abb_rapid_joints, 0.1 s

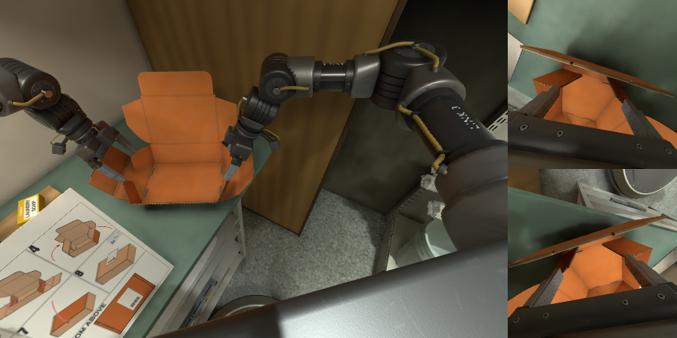R joints 88 22 -97 94 -57 3 87, 546 -45 874, 4 43 -90, -97 24 7, 108. L joints 94 30 -112 63 -65 36 30, 609 255 875, -14 -40 -91, 98 -16 -8, 108. Torso joints 699. Base. Camera 120 -17 1387, 59 -14 -80, -23 -97 0
T_ROB_R: MoveAbsJ [87.7,22.2,-97.2,93.9,-57.2,3.2,86.9], vmax, fine, tool0;
T_ROB_R: g_MoveTo 107.5;
T_ROB_L: MoveAbsJ [94.0,29.7,-112.2,63.4,-65.0,36.0,30.2], vmax, fine, tool0;
T_ROB_L: g_MoveTo 107.8;
Set_torso [698.6];
Set_base [0.0,0.0,0.0];

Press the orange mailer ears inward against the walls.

T_ROB_R: MoveAbsJ [87.1,21.7,-97.5,94.6,-57.3,2.2,87.2], vmax, fine, tool0;
T_ROB_R: g_MoveTo 107.9;
T_ROB_L: MoveAbsJ [93.0,31.1,-111.1,65.8,-64.3,34.6,31.0], vmax, fine, tool0;
T_ROB_L: g_MoveTo 108.2;
